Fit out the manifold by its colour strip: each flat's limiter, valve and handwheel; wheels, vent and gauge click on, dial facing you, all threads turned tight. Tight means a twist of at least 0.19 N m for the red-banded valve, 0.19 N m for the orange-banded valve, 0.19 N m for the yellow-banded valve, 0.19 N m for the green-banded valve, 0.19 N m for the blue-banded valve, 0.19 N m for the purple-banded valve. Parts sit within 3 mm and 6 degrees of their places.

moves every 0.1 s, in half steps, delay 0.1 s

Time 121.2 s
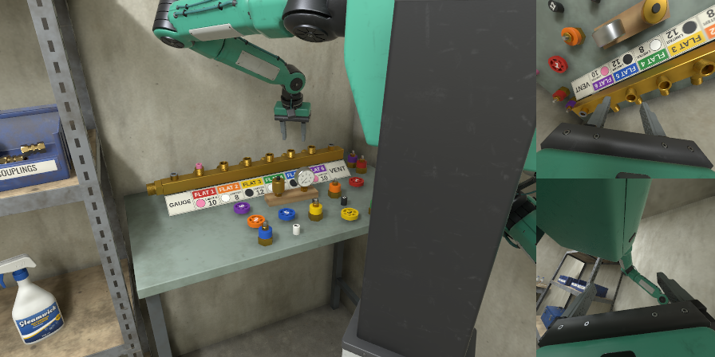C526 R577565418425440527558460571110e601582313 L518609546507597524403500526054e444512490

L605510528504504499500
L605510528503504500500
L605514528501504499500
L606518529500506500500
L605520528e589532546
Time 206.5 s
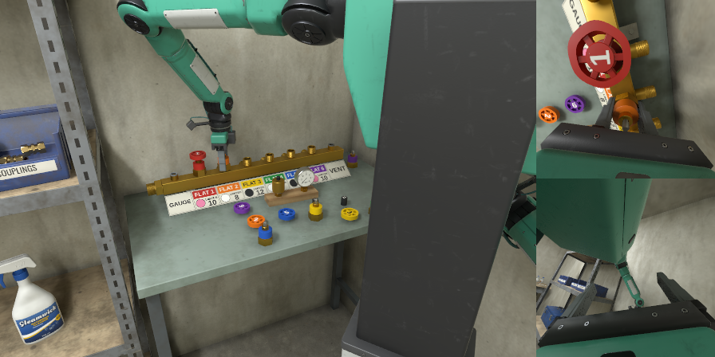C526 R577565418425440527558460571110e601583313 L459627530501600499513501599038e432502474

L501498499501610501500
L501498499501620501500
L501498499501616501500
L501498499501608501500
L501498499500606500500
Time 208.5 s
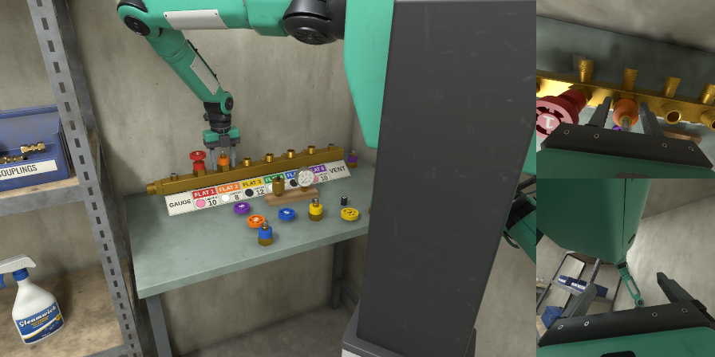C526 R577565418425440527558460571110e600582313 L459627530500600499592500539052e432503474

L503498497500390500500
L501498499500392500500
L501498499500392500500
L500498497500392500500
L500498497500392500500
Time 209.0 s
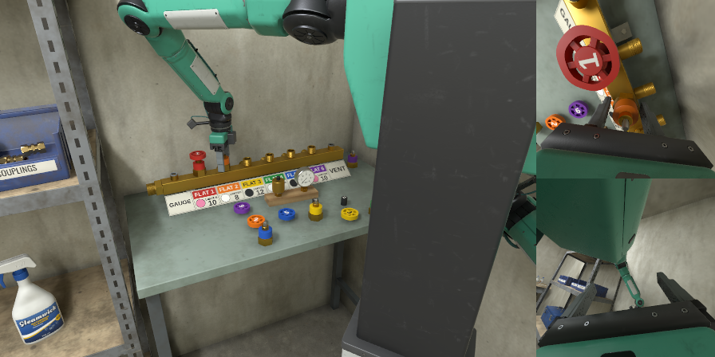C526 R577565418425440527558460571110e600582313 L459627530500600499506501600052e432503474

L500496497500392500500
L503496497500392500500
L503498497500394500500
L501498499500392500500
L501498499500392500500
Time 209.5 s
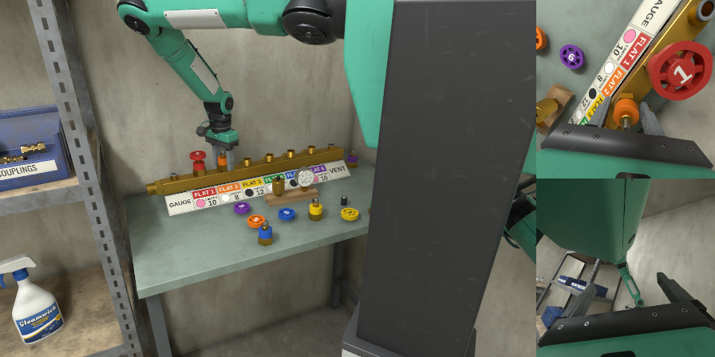C526 R577565418425440527558460571110e600582313 L459627530500600499419501558052e432503474

L501498499500392500500
L501498499500392500500
L500498497500392500500
L501498496500392500500
L503496497500392500500
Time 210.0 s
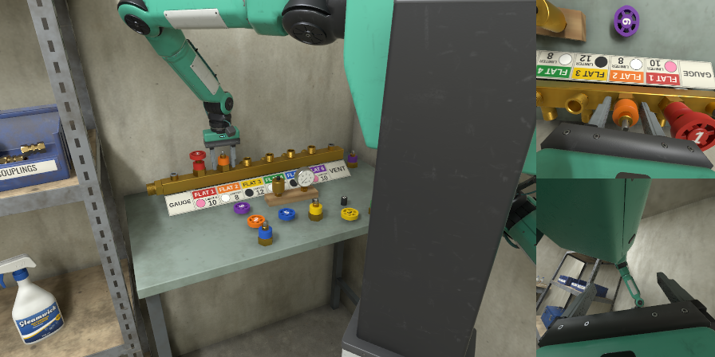C526 R577565418425440527558460571110e600582313 L459627530500600499407500462052e432503474

L501496499500392500500
L500498497500394500500
L500498497501392501500e499504499
L501498499501392501500
L501496499500392500500
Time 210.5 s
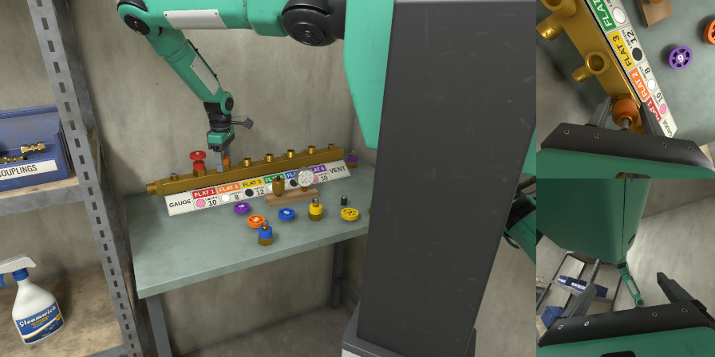C526 R577565418425440527558460571110e600583313 L459627530500600499482499402052e432503474

L500496497500392500500
L500498497500420500500
L501498499500464500500
hold
hold
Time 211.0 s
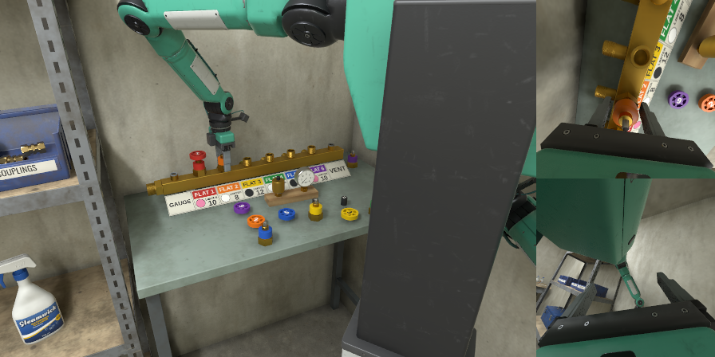C526 R577565418425440527558460571110e600583313 L459627530500600499547499412052e432503474

L501498496500500500476
hold
hold
hold
L503496497500510500500
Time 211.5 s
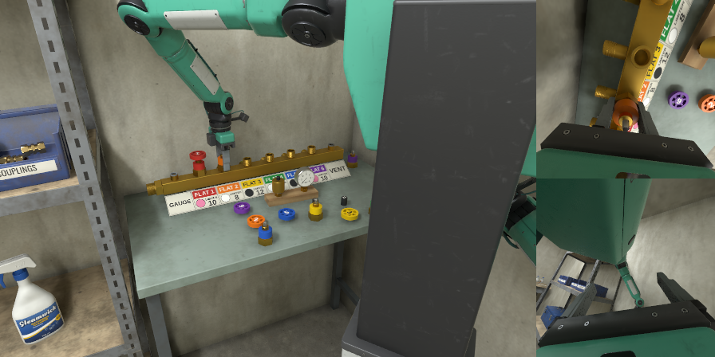C526 R577565418425440527558460571110e600583313 L459627530500600499547499412038e432503474

L503498497500548500500
L503498497500586500500
L503498497500602500500
L501498496500604500500
L501498496500604500500
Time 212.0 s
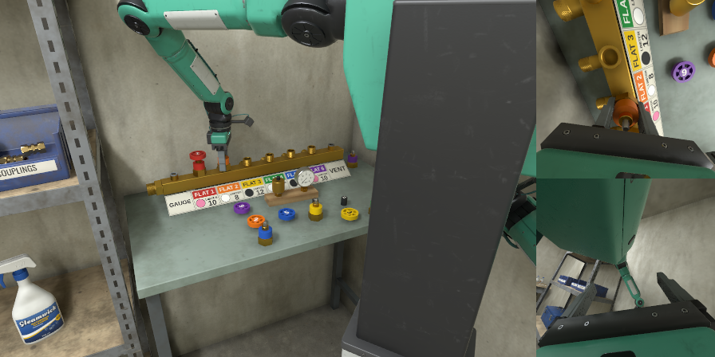C526 R577565418425440527558460571110e600583313 L459627530500600499486499401038e432503474

L501498496500604500500
L503498497500604500500
L503498497500604500500
L503498497500604500500
L503498497500604500500
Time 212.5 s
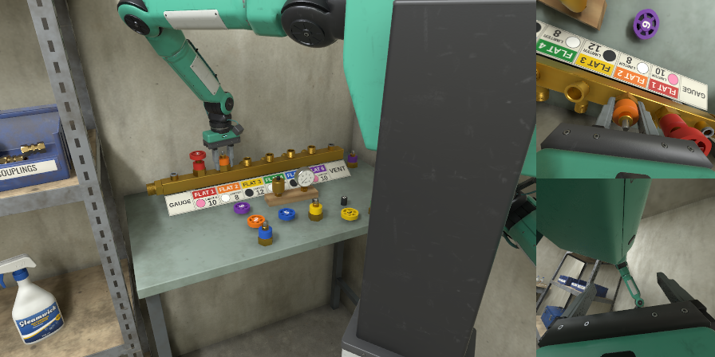C526 R577565418425440527558460571110e600583313 L459627530500600499411500455038e432503474

L503498497500604500500
L501498496500604500500
L501498496500604500500
L501498496500604500500
L503498497500604500500
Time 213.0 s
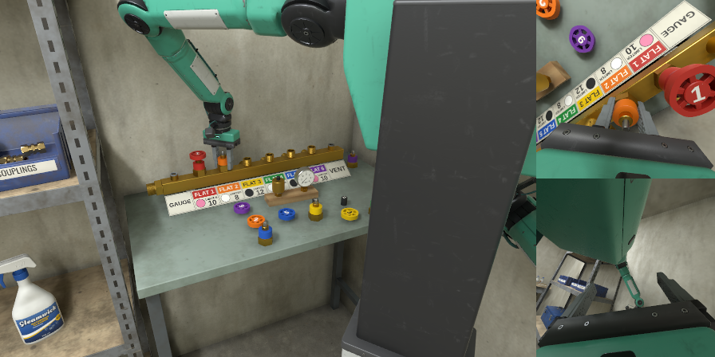C526 R577565418425440527558460571110e600583313 L459627530500600500412500548038e432502474

L503498497499604501500
L503498497499604501500
L501498496499604501500
L501498496499604501500
L501498496499600501500
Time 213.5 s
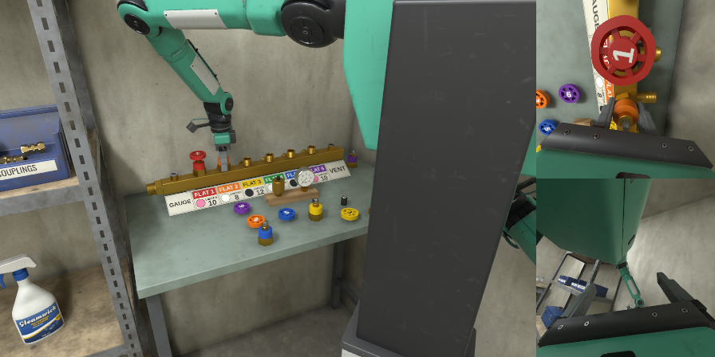C526 R577565418425440527558460571110e600583313 L459628530500600500490500600038e432502474

L501498496499586501500
L501498496499568501500
L501498496499550501500
L503496497499536501500
hold
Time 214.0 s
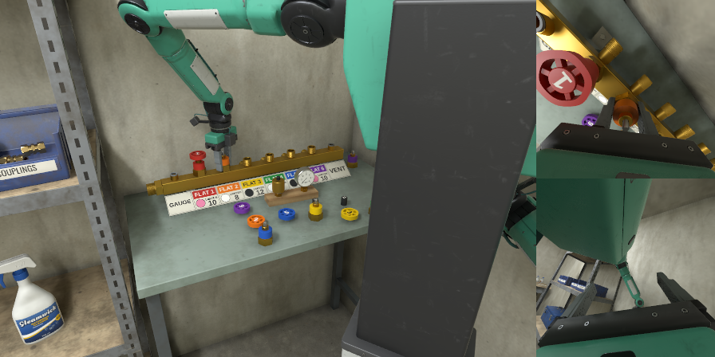C526 R577565418425440527558460571110e600583313 L459628530500600499553500585038e432502474

hold
L501496496500502500532
hold
L501496499499502501500
hold
